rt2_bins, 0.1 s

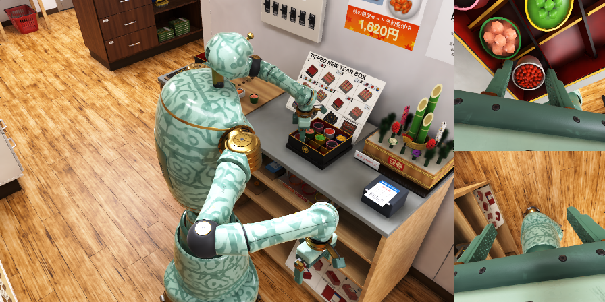R 165 -548 158, 1 0 -100, -94 -34 -1, 110. L 484 98 63, 0 0 -100, -42 -91 0, 51. Base. Camera -238 -1050 1112, 24 73 -65, 94 -34 -4

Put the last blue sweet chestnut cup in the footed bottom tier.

0 128 128 128 128 128 128 0 128 129 139 128 128 128 136 128 128 128
